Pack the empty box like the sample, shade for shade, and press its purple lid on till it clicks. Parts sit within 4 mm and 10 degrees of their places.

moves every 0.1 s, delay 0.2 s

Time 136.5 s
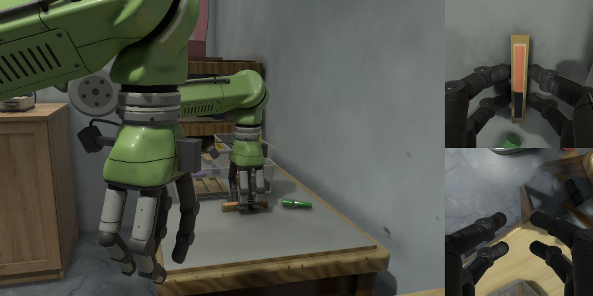C513 R484549335500600500538500592024t518480647i518520647m482520646r482480646e410501320 L516576440500600500473500596016t519516647i518484647m482484647r482516647e441511420

Lt500495497i500508496m500509496r500492496
L499498500i500508496r500492496
L499488500i500507497
L499475500m500507497
L499460499
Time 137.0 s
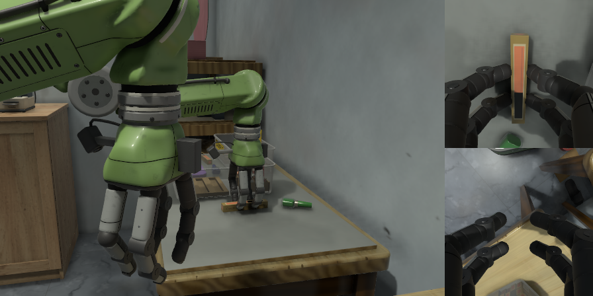C513 R484549335500600500538500592024t518480647i518520647m482520646r482480646e410501320 L516575440500600500473500596013t519514646i518485646m482486646r482515646e441511420

L499450500500499500500
L496442503500494500500
L492443508500488501500
L484460516500478501500
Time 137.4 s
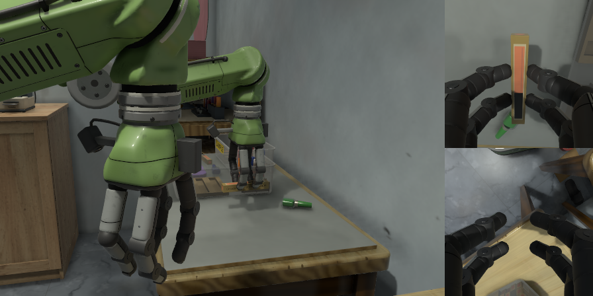C513 R484549335500600500538500592024t518480647i518520647m482520646r482480646e410501320 L516561440501600501473500596013t519514646i518485646m482486646r482515646e441506420

L478482522499469501500
Re500499500 L475495524499464500500e488496502
L477499523500464500500
L478500522500464501500
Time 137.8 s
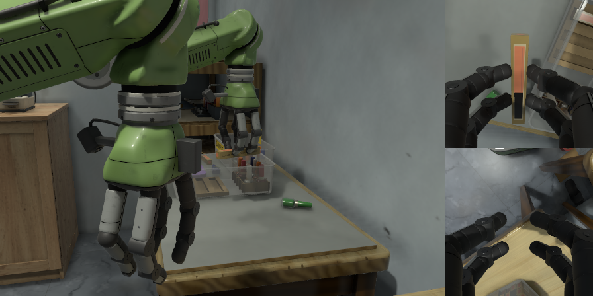C513 R484549335500600500538500592024t518480647i518520647m482520646r482480646e410500320 L509544447500600500441500581013t519514646i518485646m482486646r482514646e438498421

L479500521500464501500
L479499521499464501500
L479499521497465501500
L477499523496465502500
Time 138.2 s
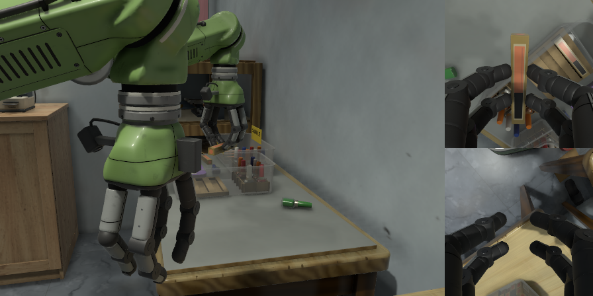C513 R484549335500600500538500592024t518480647i518520647m482520646r482480646e410500320 L502544456500600500411500546013t519514646i518485646m482486646r482514646e435496421

L476503524497466502500
L478520521501471501500
L482537516506478500500
L489546509506488500500
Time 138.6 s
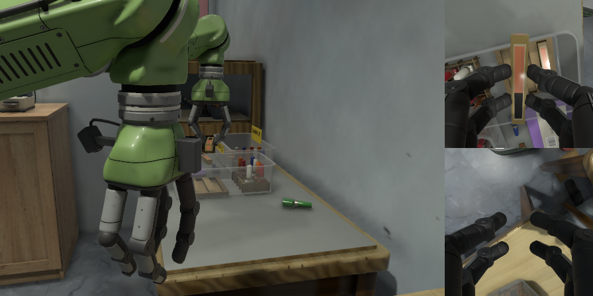C513 R484549335500600500538500592024t518480647i518520647m482520646r482480646e410500320 L493545465499600494400499497013t519514646i518485646m482486646r482514646e433493423

L496545503
L500536500
L500525499
L500512499
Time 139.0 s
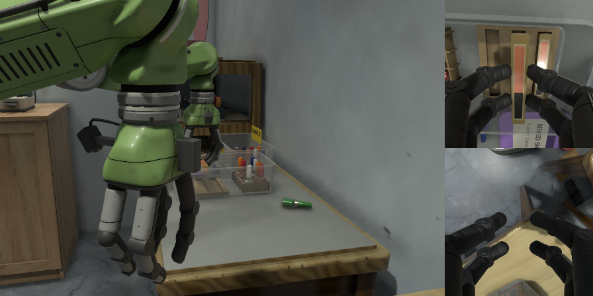C513 R484549335500600500538500592024t518480647i518520647m482520646r482480646e410500320 L489564470499600499403499476013t519514646i518485646m482486646r482514646e430502421

L499504499
hold
hold
L500501501500501499500
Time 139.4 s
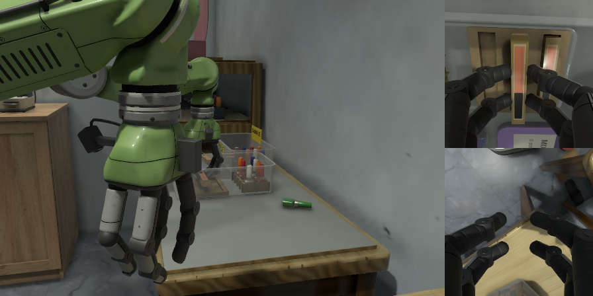C513 R484549335500600500538500592024t518480647i518520647m482520646r482480646e410500320 L489569470500600500403499477013t519514646i518485646m482486646r482514646e430503421

L500504503500502499500
L499505503
L499505501501501500500
L499505499
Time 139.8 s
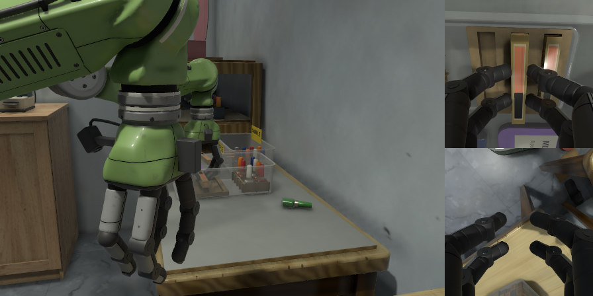C513 R484549335500600500538500592024t518480647i518520647m482520646r482480646e410500320 L489570471500600500402500478013t519514646i518485646m482486646r482514646e430504421

L499505499
L499504500
L499503500
hold
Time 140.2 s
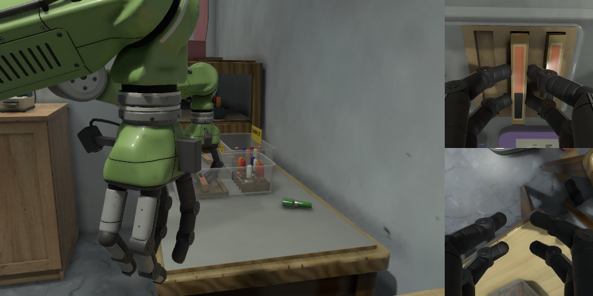C513 R484549335500600500538500592024t518480647i518520647m482520646r482480646e410500320 L489573471500600501402500479013t519514646i518485646m482486646r482514646e430505421

L499500499
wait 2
L499500500t500496499i500505499m500505498r500494498
Lt500499500i500502500m500502500r500498500
Lt500501500i500499500m500499500r500501500
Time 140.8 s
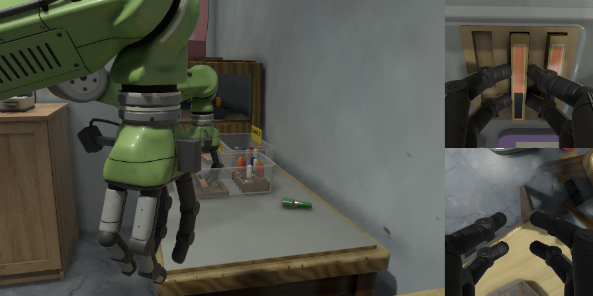C513 R484549335500600500538500592024t518480647i518520647m482520646r482480646e410500320 L489573471500600501402500479013t519514646i518485646m482486646r482514646e430505421

L499498499t500501500m500499500r500501500
Lt500502500i500498500m500498500r500502500
Lt500502500i500498500m500498500r500502500
hold
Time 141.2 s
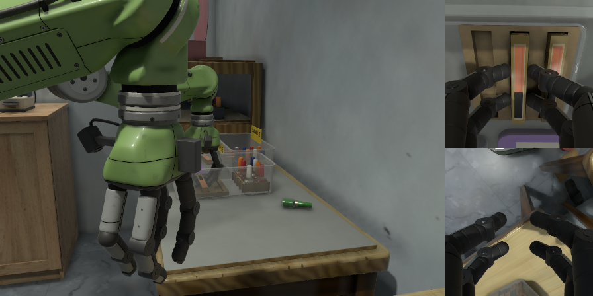C513 R484549335500600500538500592024t518480647i518520647m482520646r482480646e410500320 L489573471500600501402500479016t519516646i518484646m482484646r482516646e430505421

Lt500502500m500498500r500502500
L500498500t500503500i500498500m500497500r500503500
L499488500t500508500i500492500m500492500r500508500
L499477501500503500500t500513500i500487500m500487500r500513500
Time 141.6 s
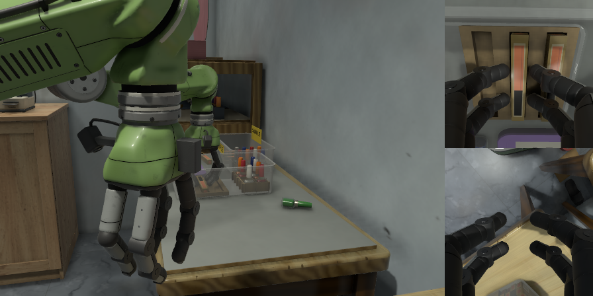C513 R484549335500600500538500592024t518480647i518520647m482520646r482480646e410500320 L489573471500600501402500479020t519518646i518482646m482482646r482518646e430505421

L498467503500513499500t500514500i500485500m500485500r500515500
L498463508500524498500
L500466518499534498500
L503474527499539499500
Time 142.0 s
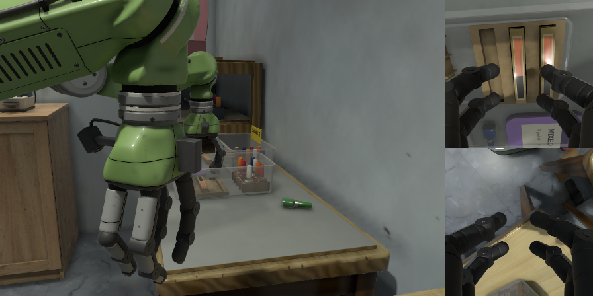C513 R484549335500600500538500592024t518480647i518520647m482520646r482480646e410500320 L489561473502600501400502496049t519533647i518468646m482467647r482533647e430501421

L504484533499541499500
L504491535499541498500
L505496537499541498500
L506499538499541498500
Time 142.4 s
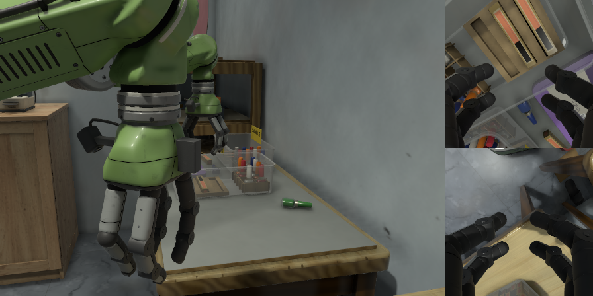C513 R484549335500600500538500592024t518480647i518520647m482520646r482480646e410500320 L491554484503600498411504545053t519535647i518466646m482465646r482535647e435500428

L507503540499541498500
L508508540499540498500
L508516534500535499500
L507523525500528499500
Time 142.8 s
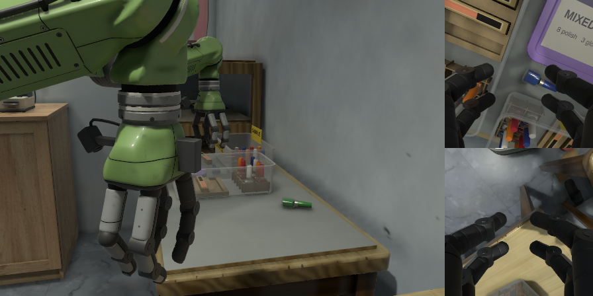C513 R484549335500600500538500592024t518480647i518520647m482520646r482480646e410500320 L495555502503600492457509590053t519535647i518466646m482465646r482535647e447499446

L503524512500517499500
L500520502501508499500
L499511498
L499504498
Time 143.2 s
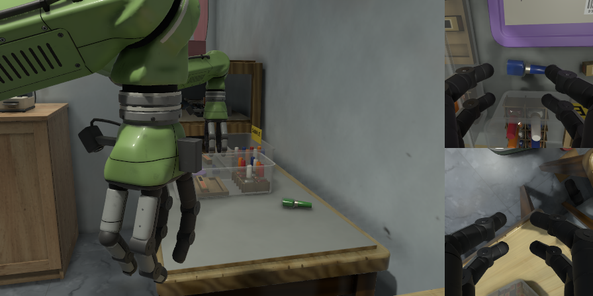C513 R484549336500600500538500592024t518480647i518520647m482520646r482480646e410500320 L497564509501599490484510598053t519535647i518466646m482465646r482535647e451500453

hold
hold
L499508499
L499516498
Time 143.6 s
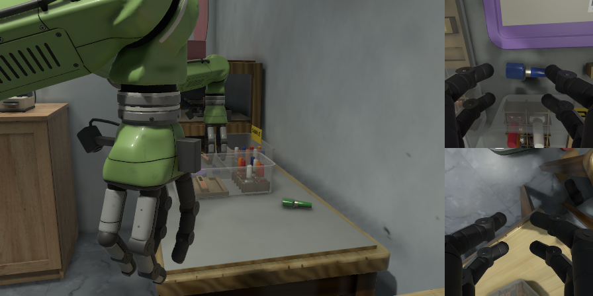C513 R484549335500600500538500592024t518480647i518520647m482520646r482480646e410500320 L497566509502600491485509598053t519535647i518466646m482465646r482535647e450501452

L499521498
L500519498501500500500
L500514498
L500508499
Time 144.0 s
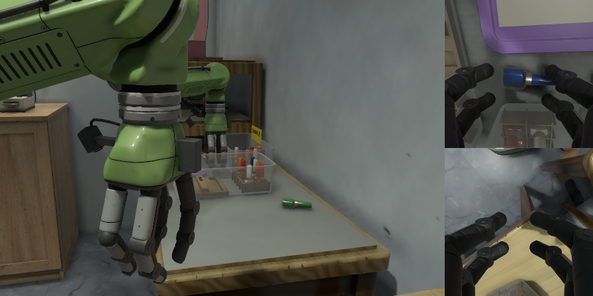C513 R484549335500600500538500592024t518480647i518520647m482520646r482480646e410500320 L497574508501600491484509598053t519535647i518466646m482465646r482535647e451504452

L499504499
hold
hold
hold
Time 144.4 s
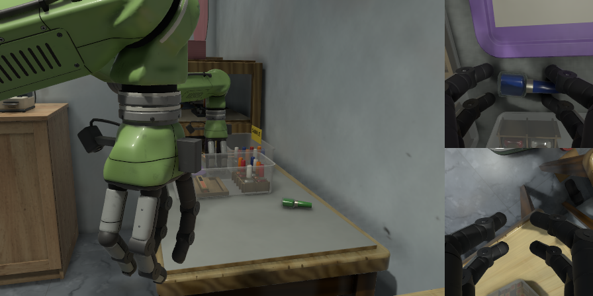C513 R484549335500600500538500592024t518480647i518520647m482520646r482480646e410500320 L498576508501600492484508598053t519535647i518466646m482465646r482535646e451505452

L499498500t500494500i500505500m500505500r500495500
L498498500t500489500i500511500m500511500r500489500
L498498500t500488500i500512500m500512500r500488500
Lt500488500i500512500m500512500r500488500
Lt500490500i500511500m500512500r500488500
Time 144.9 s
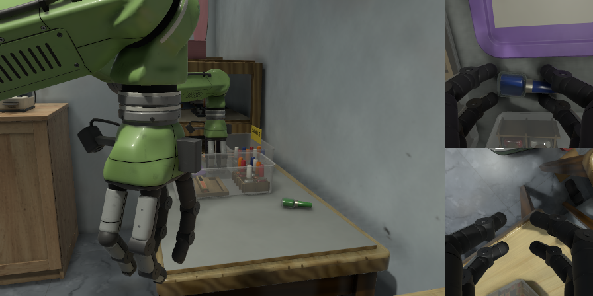C513 R484549335500600500538500592024t518480647i518520647m482520646r482480646e410500320 L497576508501600492484508598040t519527647i518472646m482471647r482529647e451505452

Lt500500499i500501499m500501499r500499499
hold
L499497499
L498487500t500495500i500504500m500505500r500496500
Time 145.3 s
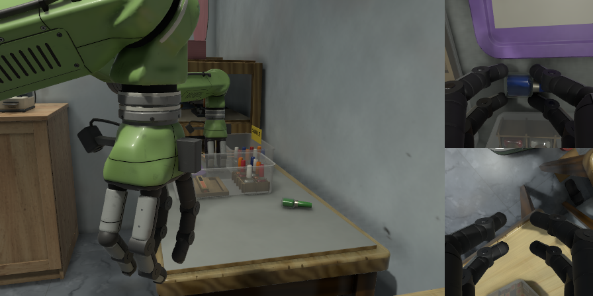C513 R484549335500600500538500592024t518480647i518520647m482520646r482480646e410500320 L497576508501600492484508598023t519520646i518480646m482480646r482520646e451505452

L498476501m500506500
L497462499t500501501i500500501m500500501r500500501
L498453493t500498501i500503501m500503501r500497501
L504453476499500500500t500499500i500501500m500502500r500498500
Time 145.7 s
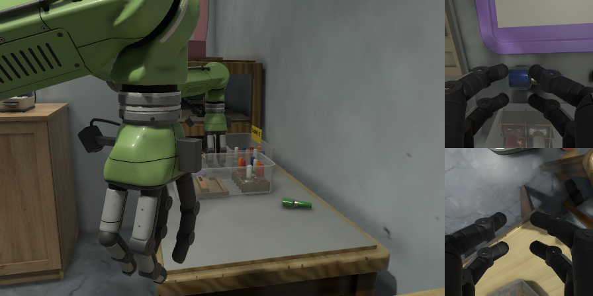C513 R484549335500600500538500592024t518480647i518520647m482520646r482480646e410500320 L497569508501600492484508598019t519517646i518482646m482482646r482518646e450503452

L507465468t500499500i500500501m500501500r500499500e498494483
L505483478t500499500i500501500m500501500r500499500
Lt500498499i500503499m500503499r500497499
Lt500498500i500503500m500502500r500498500
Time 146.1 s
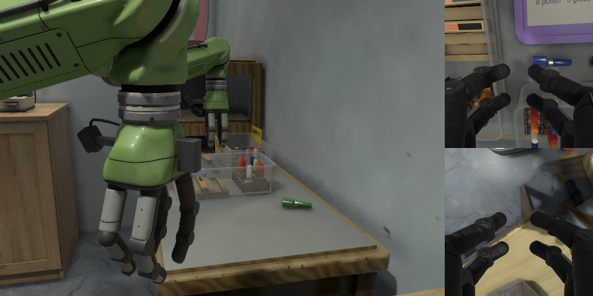C513 R484549335500600500538500592024t518480647i518520647m482520646r482480646e410500320 L498553499502600492484508598019t519517647i518482647m482483646r482517646e448500445

Lt500498499i500504499m500503499r500497499
Lt500501501i500499501m500499501r500501501
Lt500499499i500503499m500503499r500497499
Lt500502501i500497501m500498501r500502501
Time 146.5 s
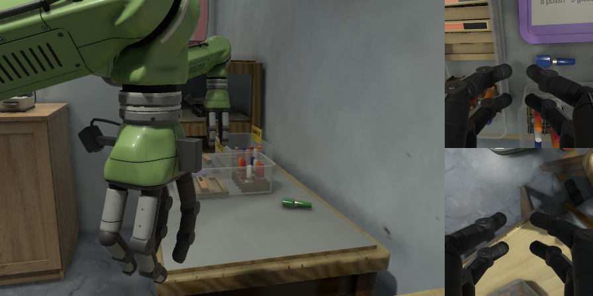C513 R484549336500600500538500592024t518480647i518520647m482520646r482480646e410500320 L499553499501600491484509598013t519515646i518485646m482485646r482515646e449499446

L497499499500495501500t500507500i500492500m500492500r500508500
L494500500500489502500t500513501i500486501m500486501r500514501
L492500500499481504500t500517500i500483500m500482500r500518500
L491500500498474506500t500518500i500481500m500481500r500519500
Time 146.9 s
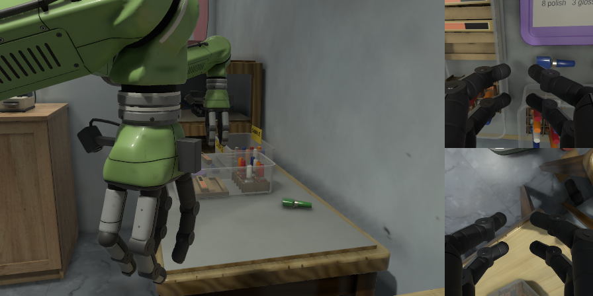C513 R484549335500600500538500592024t518480647i518520647m482520646r482480646e410500320 L498553499501600491480509598022t519519647i518481647m482482647r482519647e449499446

L491500500497468507500t500518500i500481500m500481500r500519500
L491501500496464507500t500514500i500484500m500485500r500515500
L492500500494461507500
L493500501493460507500
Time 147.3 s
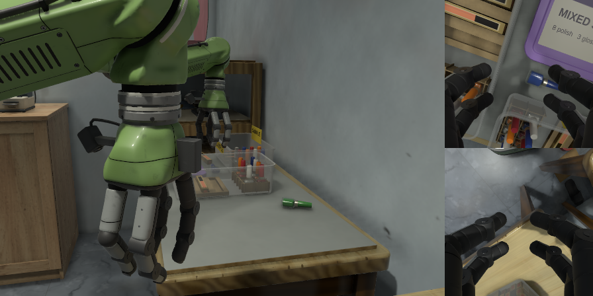C513 R484549335500600500538500592024t518480647i518520647m482520646r482480646e410500320 L495554499496599487443508582065t519541647i518460647m482460647r482540647e449496447

L493500502493460506500
L493501502492460504500
L494500503491460503500
L494500504491460502500e492496511
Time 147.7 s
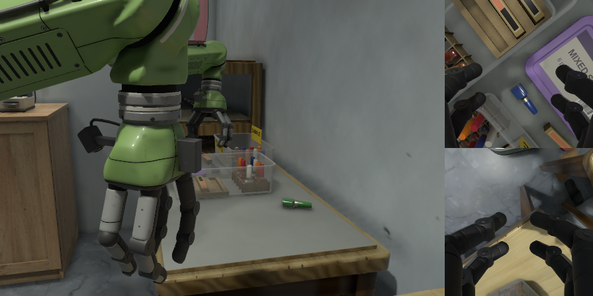C513 R484549335500600500538500592024t518480647i518520647m482520646r482480646e410500320 L492554500497597476407506537077t519546647i518453647m482454647r482546647e449490452

L494501505491460500500e489502507
L494502505491460499500e486503504
L493502505491460497500e483507499
L492503506491460496500e481511494
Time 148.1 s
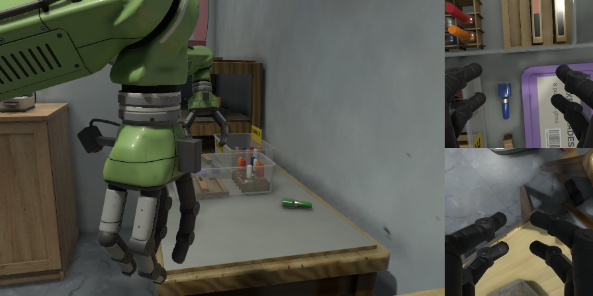C513 R484549335500600500538500592024t518480647i518520647m482520646r482480646e410501320 L491555502512593465402505479077t519546647i518453647m482454647r482547647e446488456

L492503506492460495500e480512489
L493503507493460494500e480510484
L493506507494460493500e481512478
L493508507495460492500e482514473
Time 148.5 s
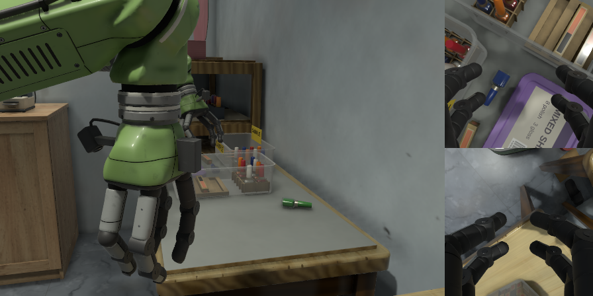C513 R484549335500600500538500592024t518480647i518520647m482520646r482480646e410501320 L489556505537587468430503428078t519547647i518453647m482454647r482547647e439491454

L495510507496460491500e484515467
L499511506497461491500e487515463
L502511505499464491500e490514463
L504510504500470492500e493511466
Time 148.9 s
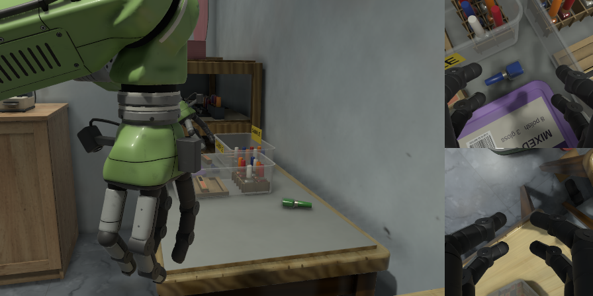C513 R484549335500600500538500592024t518480647i518520647m482520646r482480646e410500320 L487560509559580490482501402078t519547647i518453647m482453647r482547647e431496444

L507510503501480495500e497508479
L510511502501490498500e500507492
L508509501
hold
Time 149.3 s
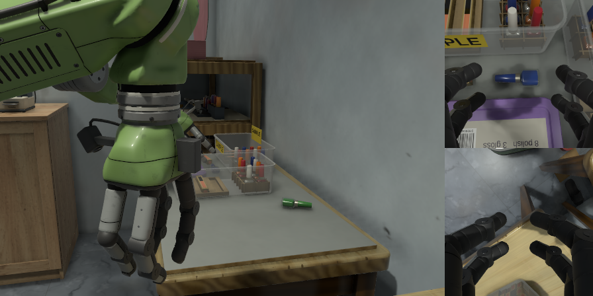C513 R484549335500600500538500592024t518480647i518520647m482520646r482480646e410501320 L490564511566574513519500402078t519547647i518453647m482453647r482547647e428501432

hold
hold
hold
hold
hold
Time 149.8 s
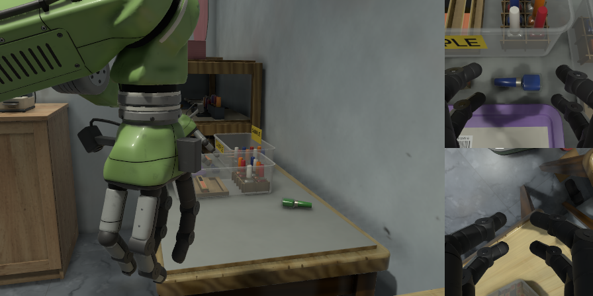C513 R484549335500600500538500592024t518480647i518520647m482520646r482480646e410501320 L492566512565574514520500402078t519547647i518453647m482453647r482547647e428502431

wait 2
L503504500500499500500
L507508501
L510511502500499499500
L511512503
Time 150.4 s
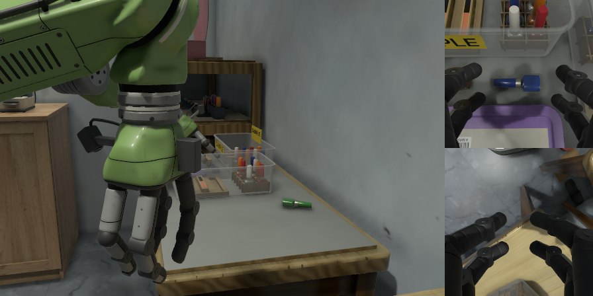C513 R484549335500600500538500592024t518480647i518520647m482520646r482480646e410501320 L493567512565574514521500402078t519547647i518453647m482453647r482547647e428502431

L510512503
L509510502
L506506501
L503503501
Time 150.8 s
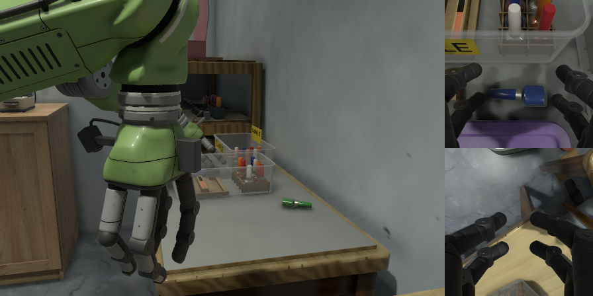C513 R484549335500600500538500592024t518480647i518520647m482520646r482480646e410501320 L497572513566574514521500402078t519547647i518453647m482453647r482547647e430504434

hold
hold
hold
Lt500495500i500504500m500505500r500495500
L499499499500500501500
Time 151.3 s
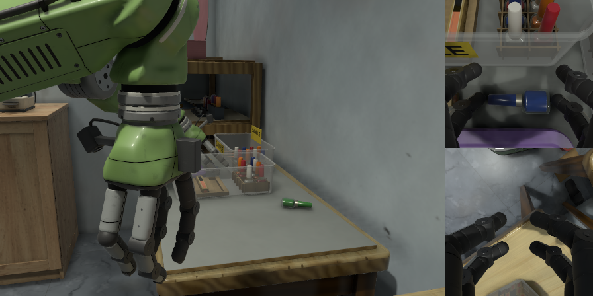C513 R484549335500600500538500592024t518480647i518520647m482520646r482480646e410501320 L499574513566574514521500402078t519547647i518453647m482453647r482547647e431505436

Li500504500
Lt500495500i500505500m500505500r500495500
Lr500496500
Lt499500500i500500499m500501500r500499500
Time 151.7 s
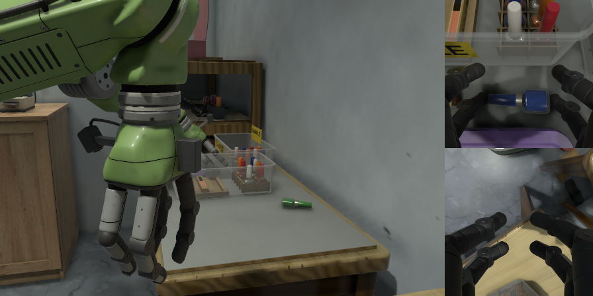C513 R484549335500600500538500592024t518480647i518520647m482520646r482480646e410501320 L499574513565575514521500402069t519542647i518456647m482458647r482543647e431505436

L498498499t500498499i500504499m500505499r500494499
L493491498t500496499i500507499m500509499r500491499
L486481496500501500500r500491499
L479471495500508500500t500495500i500507500m500510499r500490499
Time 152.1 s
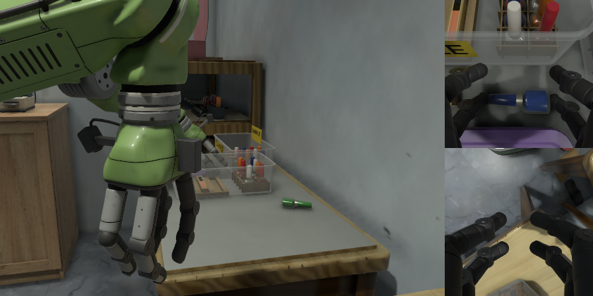C513 R484549335500600500538500592024t518480647i518520647m482520646r482480646e410501320 L498573513565575514521500402060t518538646i518461646m482459647r482542646e431504435

L475465494500517500500t500502501i500497501m500503500r500496500
L475462493500528499500
L479464489499536499500r500495500
L487469484500540499500t500502500i500498500m500504500
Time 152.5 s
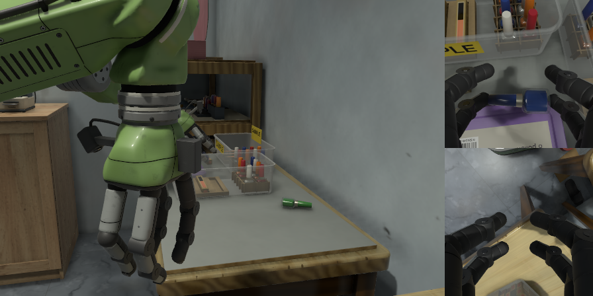C513 R484549335500600500538500592024t518480647i518520647m482520646r482480646e410501320 L490562511566575504506500400055t518536646i518465646m482459647r482542646e429501434

L495475479500540499500m500505500r500494500
L504482475500541497500m500506500r500494500
L510488473500541495500r500493500
L514494474501540493500m500507500
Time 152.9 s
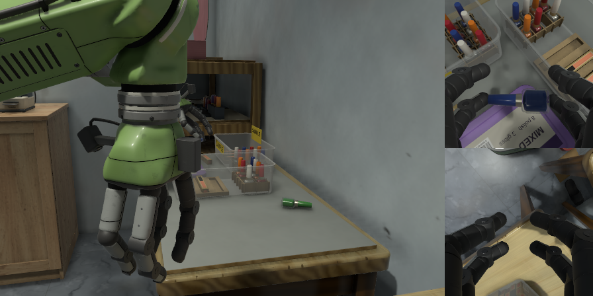C513 R484549336500600500538500592024t518480647i518520647m482520646r482480646e410501320 L485550503560574469453501412061t518538647i518462647m482459647r482541647e430494447

L516497476502540492500r500492500
L517498477504539492500m500508499
L517498477507538493500m500509499r500491499
L516498477510537493500
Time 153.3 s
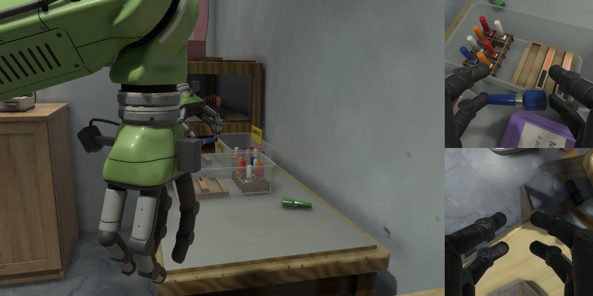C513 R484549335500600500538500592024t518480647i518520647m482520646r482480646e410501320 L491548491538569439410511458061t518539647i518462647m482459647r482541647e440487459

L516498477512537492500m500509499
L515498476513537492500m500510499r500490499
L515498476514536492500
L515498477514535493500m500511499
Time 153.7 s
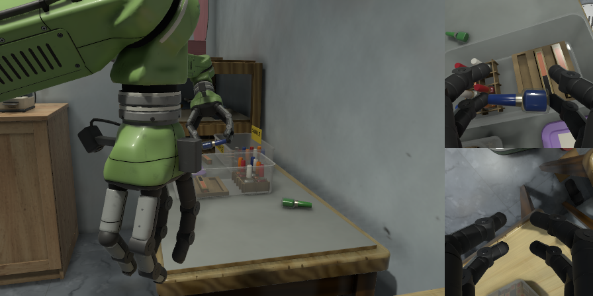C513 R484549335500600500538500592024t518480647i518520647m482520646r482480646e410501320 L497548481511577437404525513061t518539647i518462647m482459647r482541647e449486456

L515498476515536496500m500511498r500489498e515500477
L515498475514536500500m500512498e518495477
L516497475514536503500r500488498e521495477
L517499474513536506500e522497477
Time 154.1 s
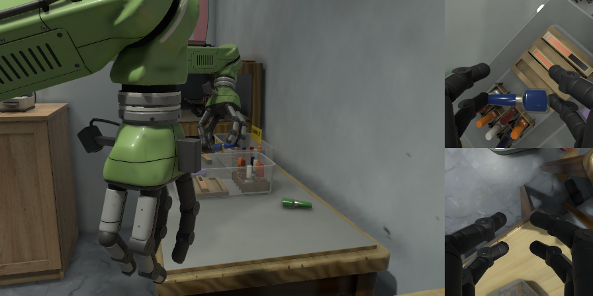C513 R484549335500600500538500592024t518480647i518520647m482520646r482480646e410500320 L503548471488588454426523563061t518539647i518462647m482459647r482541647e455487446

L517499474513536508500m500512499e522498475
L516499473513536508500m500513499r500487499e520499473
L516499472512536507500m500513498e515502471
L516501471512537507500m500514498r500486498e513504470
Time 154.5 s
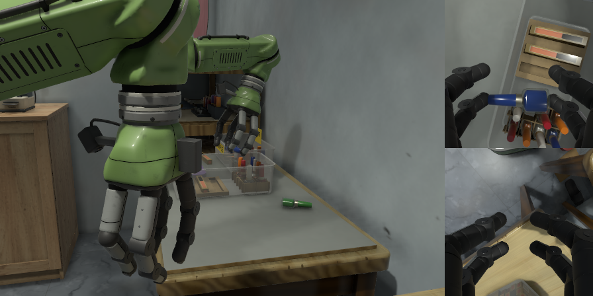C513 R484549335500600500538500592024t518480647i518520647m482520646r482480646e410500320 L508548463465592481462504592061t518539647i518462647m482459646r482541646e462486438

L516504470511537508500e512506470
L516509471509537510500r500485498
Re501499500 L516516473506536511500m500515498e513515474
L513526477502536512500r500484498
